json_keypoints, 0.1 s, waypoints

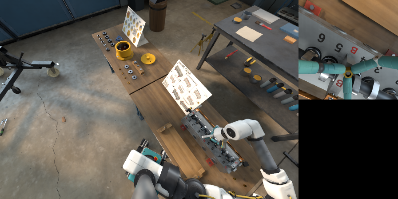R 383 -303 168, 0 0 -100, 50 86 0, 11, tips 0 -12 166, 9 7 168, -12 5 167. Base. Camera 96 18 1007, 39 21 -90, 46 -89 -1
{"arm": {"points": [382.4, -303.3, 288.2, 375.2, -316.4, 168.2, 390.8, -289.7, 168.3], "thumb": [0.0, -11.5, 166.4], "index": [9.3, 6.7, 167.6], "middle": [-11.5, 5.3, 167.5]}, "base": [0.0, 0.0, 0.000]}

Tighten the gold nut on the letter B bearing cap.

{"arm": {"points": [382.5, -303.5, 288.7, 387.8, -320.5, 168.7, 377.7, -285.4, 168.8], "thumb": [0.0, -15.0, 166.5], "index": [13.0, 7.9, 167.4], "middle": [-14.0, 7.5, 167.5]}, "base": [0.2, -0.6, 0.001]}
